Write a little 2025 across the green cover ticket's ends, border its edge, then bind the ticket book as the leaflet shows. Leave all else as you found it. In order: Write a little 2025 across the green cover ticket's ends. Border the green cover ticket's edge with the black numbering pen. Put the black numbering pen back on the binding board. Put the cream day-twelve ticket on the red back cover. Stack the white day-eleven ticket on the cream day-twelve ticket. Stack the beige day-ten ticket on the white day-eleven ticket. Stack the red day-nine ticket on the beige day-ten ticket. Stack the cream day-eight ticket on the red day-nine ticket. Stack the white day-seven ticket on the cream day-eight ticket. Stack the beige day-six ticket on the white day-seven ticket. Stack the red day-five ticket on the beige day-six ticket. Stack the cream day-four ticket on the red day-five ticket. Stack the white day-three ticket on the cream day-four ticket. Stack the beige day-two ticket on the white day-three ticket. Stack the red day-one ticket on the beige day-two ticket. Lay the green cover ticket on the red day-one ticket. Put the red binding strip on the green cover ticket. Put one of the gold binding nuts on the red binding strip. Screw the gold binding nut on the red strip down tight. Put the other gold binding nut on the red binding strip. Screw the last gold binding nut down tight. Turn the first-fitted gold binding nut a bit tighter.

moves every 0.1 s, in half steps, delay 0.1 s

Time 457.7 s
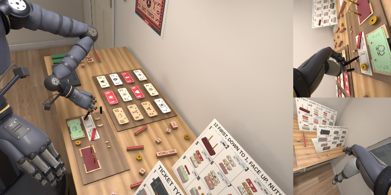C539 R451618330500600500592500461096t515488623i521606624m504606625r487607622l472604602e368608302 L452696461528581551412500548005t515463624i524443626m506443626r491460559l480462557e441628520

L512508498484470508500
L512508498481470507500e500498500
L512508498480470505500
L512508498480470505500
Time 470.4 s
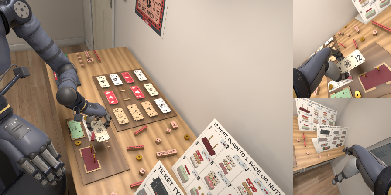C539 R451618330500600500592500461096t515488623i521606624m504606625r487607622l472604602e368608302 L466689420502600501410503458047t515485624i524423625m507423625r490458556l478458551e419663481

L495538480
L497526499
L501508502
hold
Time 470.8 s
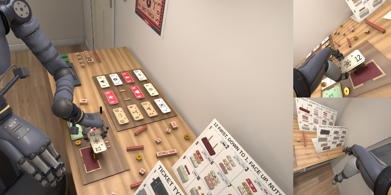C539 R451618330500600500592500461096t515488623i521606624m504606625r487607622l472604602e368608302 L465695415503600501409503458047t516485624i524422625m506423625r490457556l478458551e417664480

hold
hold
hold
hold
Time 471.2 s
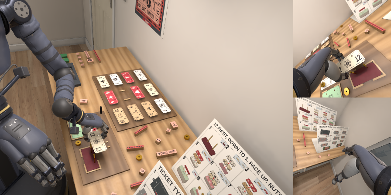C539 R451618330500600500592500461096t515488623i521606624m504606625r487607622l472604602e368608302 L465695415503600501409503458047t516485624i524422625m507423625r490457556l478458551e417664480

L486502486
L475504471502502499500t500488499
L469504462502504499500
L470506464502504499500
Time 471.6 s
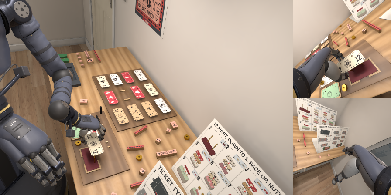C539 R451618330500600500592500461096t515488623i521606624m504606625r487607622l472604602e368608302 L461696410503600502409503459048t515485624i524423625m506423625r490457556l478458551e416665476

L479510478
L491516493500502500500
L497516499
L500514500
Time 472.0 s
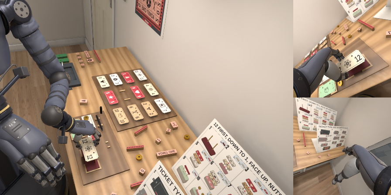C539 R451618330500600500592500461096t515488623i521606624m504606625r487607622l472604602e368608302 L458699407503600502408504460048t515485624i524423625m506423625r490457556l478458551e414666473

hold
hold
hold
hold
hold
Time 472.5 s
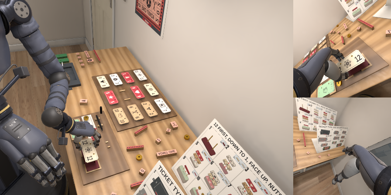C539 R451618330500600500592500461096t515488623i521606624m504606625r487607622l472604602e368608302 L458700407503600502408504460048t515485624i524423625m506423625r490457556l478458551e414666473

L500510500
L500522500e501500504
L500524500499498503500
L503520501
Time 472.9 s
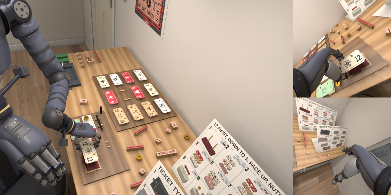C539 R451618330500600500592500461096t515488623i521606624m504606625r487607622l472604602e368608302 L458703407503600502408503460048t515485624i524423625m506423625r490457556l478458551e414666474

L501516502
L501508502
L498502501
hold
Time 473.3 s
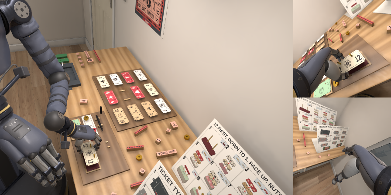C539 R451618330500600500592500461096t515488623i521606624m504606625r487607622l472604602e368608302 L458706407502600502409502459048t515485624i524423625m507423625r490457556l478458551e413666474

L499500498
hold
L502500499
hold
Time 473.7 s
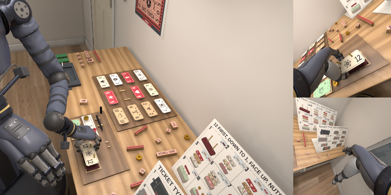C539 R451618330500600500592500461096t515488623i521606624m504606625r487607622l472604602e368608302 L458706407502600502409502459048t515485624i524423625m506423625r490457556l478458551e413666474

L500502500
hold
hold
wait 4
L500516500
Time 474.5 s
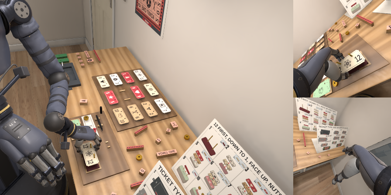C539 R451618330500600500592500461096t515488623i521606624m504606625r487607622l472604602e368608302 L458706407502600502409502459048t515485624i524423625m506423625r490457556l478458551e413666474

L500530500
L498530501
L498524501
hold
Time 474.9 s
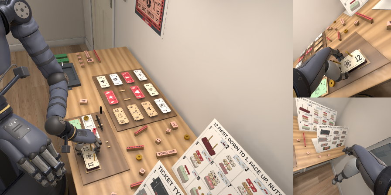C539 R451618330500600500592500461096t515488623i521606624m504606625r487607622l472604602e368608302 L458712407502600502409502459048t515485624i524423625m506423625r490457556l478458551e411667474

L500504500
hold
hold
Lt499491499i500504500m500505499
Lt500497500i500501500m500502500
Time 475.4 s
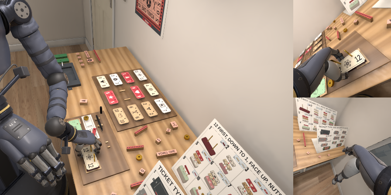C539 R451618330500600500592500461096t515488623i521606624m504606625r487607622l472604602e368608302 L458713407502600502409502459048t515485624i524422625m507423625r490457556l478458551e411667474

Lt500501500i500499500m500499500
Lt501502500i500498500m500498500
Lt500503500i500497500m500496500
Lt500504500i500496500m500496500
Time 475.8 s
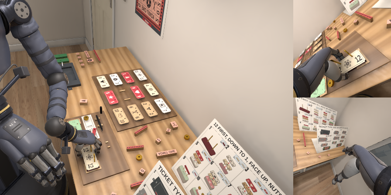C539 R451618330500600500592500461096t515488623i521606624m504606625r487607622l472604602e368608302 L458713407502600502409502459052t515488624i524420625m507420626r490457556l478458551e411667474

Li500496500m500495500r500502503l500502504
Li500497500r500502506l500501503
Li500498500r500501504l501502506
Lr500500502l501501502
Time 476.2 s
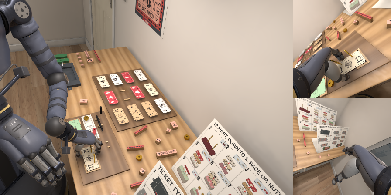C539 R451618330500600500592500461096t515488623i521606624m504606625r487607622l472604602e368608302 L458713407502600502409502459060t515491624i524416625m507416626r490459561l478460554e411667474

Lr500500502l500500502
Ll500500502
hold
Lr500500502
Ll500500502
L500496500r500500502
L500474500r500500502
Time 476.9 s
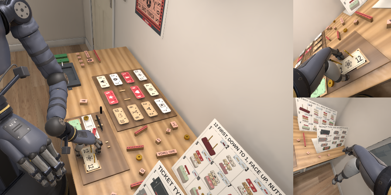C539 R451618330500600500592500461096t515488623i521606624m504606625r487607622l472604602e368608302 L458712407502600502409502459060t515491624i524416625m507416626r490459564l478460559e411667474

L500448500
L501428502r500501501e521490499
L500418506e525488499
L507420521e524488508
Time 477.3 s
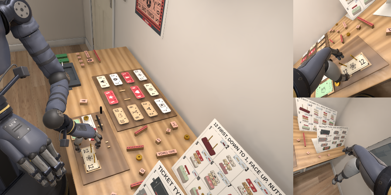C539 R451618330500600500592500461096t515488623i521606624m504606625r487607622l472604602e368608302 L458698407502600501409502460060t515491624i524416625m507416626r490460566l478460559e415665474

L513432542e522490526
L520458569e516494556
L528484590e507494580
L531498599e501492593
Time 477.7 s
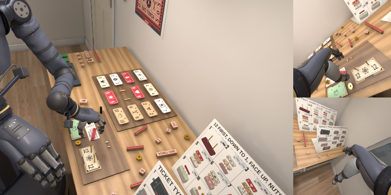C539 R451618330500600500592500461096t515488623i521606624m504606625r487607622l472604602e368608302 L462688421502600502409502460060t515491624i524416625m507416626r490460566l478460559e418664485

L532502601e496488595
L530502602e491482594
L529500600e489476593
L531498599e488470591
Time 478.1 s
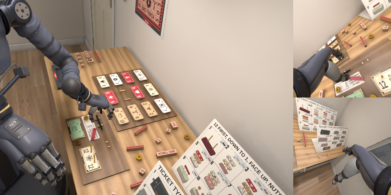C539 R451618330500600500592500461096t515488623i521606624m504606625r487607622l472604602e368608302 L469688443502600501409502460060t515491624i524416625m507416626r490460566l478460559e417660506

L532500601e485466590
L532500601499498498500e482460587
L529500600e481454583
L529500600e482448581
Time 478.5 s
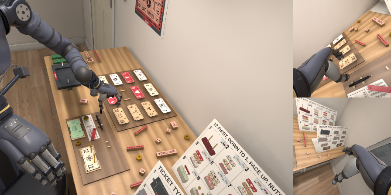C539 R451618330500600500592500461096t515488623i521606624m504606625r487607622l472604602e368608302 L476688466502600501409503459060t515491624i524416625m507416626r490460566l478460559e413651525

L532500601
L532498601
L529498600
L529500600
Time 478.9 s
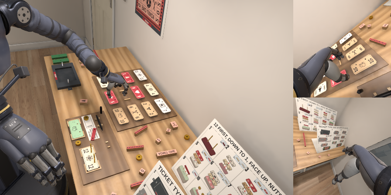C539 R451618330500600500592500461096t515488623i521606624m504606625r487607622l472604602e368608302 L482688488502600501409502459060t515491624i524416625m507416626r490460566l478460559e408638541

L531500599e487428552
L532500601e491424546
L532500601
L529500600
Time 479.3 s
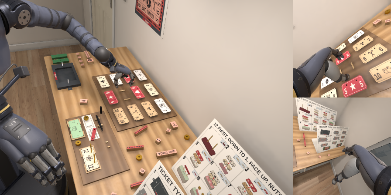C539 R451618330500600500592500461096t515488623i521606624m504606625r487607622l472604602e368608302 L489688510502600501409502459060t515491624i524416625m507416626r490460566l478460559e405622551

L529498600502498499500
L529498600
L531500599
L532500601e501466508
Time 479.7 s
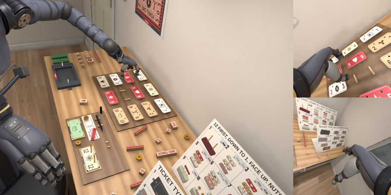C539 R451618330500600500592500461096t515488623i521606624m504606625r487607622l472604602e368608302 L496688532502600502409503458060t515491624i524416625m507416626r490460566l478460559e405612555

L530500602e504474505
L529500600e509480501
L531500597e520478497
L531500599499498498500e523492494
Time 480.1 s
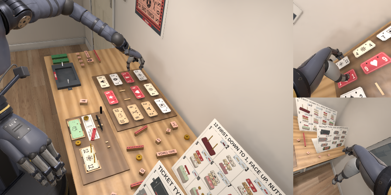C539 R451618330500600500592500461096t515488623i521606624m504606625r487607622l472604602e368608302 L502688554502600501409503458060t515491624i524416625m507416626r490460566l478460559e407606556

L529506598e517524490
L524522585
L521540565
L511558536
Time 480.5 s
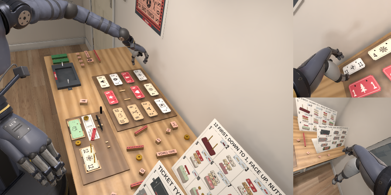C539 R451618330500600500592500461096t515488623i521606624m504606625r487607622l472604602e368608302 L508693573503600501410503457060t515491624i524416625m507416626r490460566l478460559e411615552

L504566511
L500562500
L501552497
L499530498
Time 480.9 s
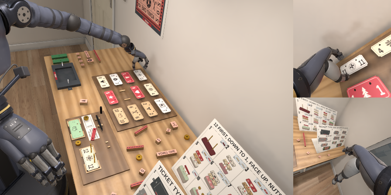C539 R451618330500600500592500461096t515488623i521606624m504606625r487607622l472604602e368608302 L509706574503600501410503458060t515491624i524416625m507416626r490460566l478460559e414627545

hold
hold
hold
hold
hold
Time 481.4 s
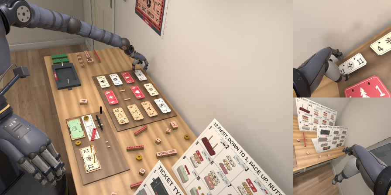C539 R451618330500600500592500461096t515488623i521606624m504606625r487607622l472604602e368608302 L509707574503600501410503457060t515491624i524416625m507416626r490460566l478460559e414628545

hold
L500514500
L499528503
L498534501
L500528500
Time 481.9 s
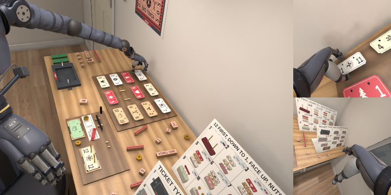C539 R451618330500600500592500461096t515488623i521606624m504606625r487607622l472604602e368608302 L508712574503600501410503457060t515491624i524416625m507416626r490460566l478460559e416631542

L500516500
hold
hold
Lt500496500i500504500m500504500
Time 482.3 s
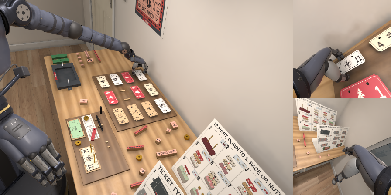C539 R451618330500600500592500461096t515488623i521606624m504606625r487607622l472604602e368608302 L508714574503600501410503457060t515491624i524416625m507416626r490460566l478460559e417632540

Lt500488500i500512500m500512500
Lt500488500i500512500m500512500
L500502500t500489500i500507500m500507500
Lt500497500i499500500m500501499
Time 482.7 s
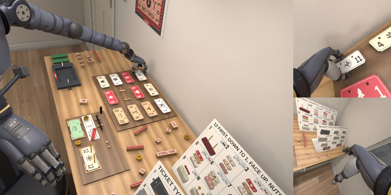C539 R451618330500600500592500461096t515488623i521606624m504606625r487607622l472604602e368608302 L508713574503600501410503457048t515487625i524424626m507423626r490460566l478460559e417632540

Lt501492499i499502499m499502498r500500498l501500499
Lt501488498i499505499m499505498r500500497l501500497
hold
Lt501487498i500507499m500506499r500500497
Lr500500497l500500498
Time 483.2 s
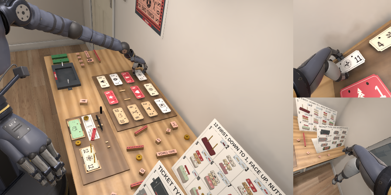C539 R451618330500600500592500461096t515488623i521606624m504606625r487607622l472604602e368608302 L508714574503600501410503457048t515486624i524423625m506423625r490460562l479460556e417632540

Ll500500498
Lm500506499r500500497l501499498
Lr500500497l501499498
L500498500
L500480500t500488499r500499498l500500498
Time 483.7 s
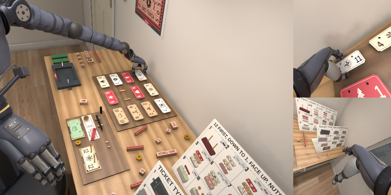C539 R451618330500600500592500461096t515488623i521606624m504606625r487607622l472604602e368608302 L508714574503600501410503457047t515486624i524423625m506423625r491460559l479459553e416632540

L501458502
L499430503
L497412497t501487499r499499499l500499499
L492408477
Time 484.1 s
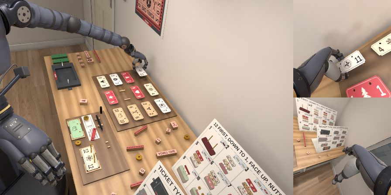C539 R451618330500600500592500461096t515488623i521606624m504606625r487607622l472604602e368608302 L508700574503600502410504457047t514486624i524424625m506423625r491459557l479459552e412623548

L486418454
L478448427r500499499l500499499e490400531
L472478404e493438517
L469496394e478492510
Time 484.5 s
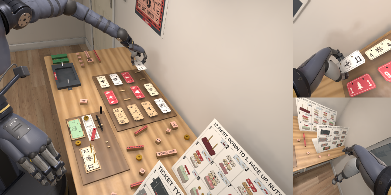C539 R451618330500600500592500461096t515488623i521606624m504606625r487607622l472604602e368608302 L504688560503600502409504458047t515486625i524424625m506423625r490458556l478458551e408605555

L468498399
L469500403
L469500403
L471500400
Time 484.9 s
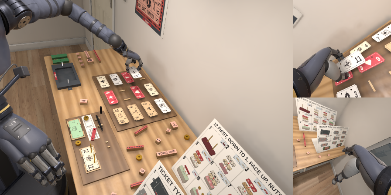C539 R451617330500600500592500461096t515488623i521606624m504606625r487607622l472604602e368608302 L497688537503600501410504457047t515486625i524424625m506423625r490458556l478458551e404610556

L471500400e507524491
L471500400e509530488
L469500401
L469500401
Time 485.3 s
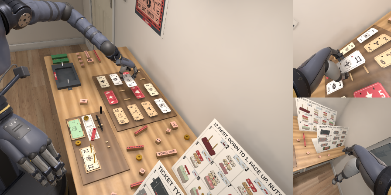C539 R451618330500600500592500461096t515488623i521606624m504606625r487607622l472604602e368608302 L491688515503600502410504457047t515486625i524424625m506423625r490458556l478458551e406618553

L469500401
L468500399
L470500398
L471500400
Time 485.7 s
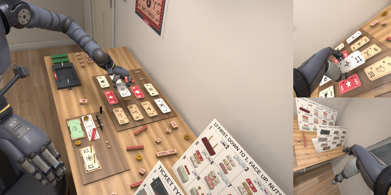C539 R451618330500600500592500461096t515488623i521606624m504606625r487607622l472604602e368608302 L484688493503600501410503457047t515486625i524424625m506423625r490458556l478458551e408634544

L469500401
L469502401e521560435
L471502400e524556430
L471500400
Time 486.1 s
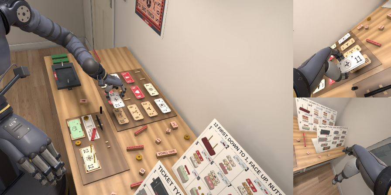C539 R451618330500600500592500461096t515488623i521606624m504606625r487607622l472604602e368608302 L478688471503600501410503457047t515486625i524424625m506423625r490458556l478458551e412647530

L468500399
L469500401501502502500
L469500401
L469500401e517530411
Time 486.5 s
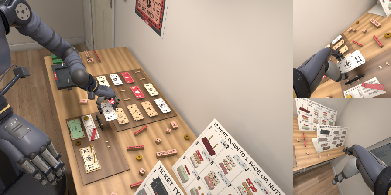C539 R451618330500600500592500461096t515488623i521606624m504606625r487607622l472604602e368608302 L471688449503600502409503458047t515486625i524424625m506423625r490458556l478458551e416658511

L469500401e515524412
L471500400e512522409
L469502401498500501500e507518406
L469502401e503512408
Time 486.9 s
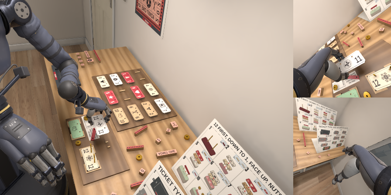C539 R451618330500600500592500461096t515488623i521606624m504606625r487607622l472604602e368608302 L464688427502600502409503458047t515486625i524424625m506423625r490458556l478458551e419663491

L470502404
L474512414e500502423
L479524429e496500440
L488536460e489504468
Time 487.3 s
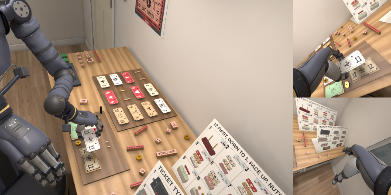C539 R451618330500600500592500461096t515488623i521606624m504606625r487607622l472604602e368608302 L459691408502600502409503458047t515486625i524424625m506423625r490458556l478458551e419663474

L495540487e487506494
L498528501
hold
hold
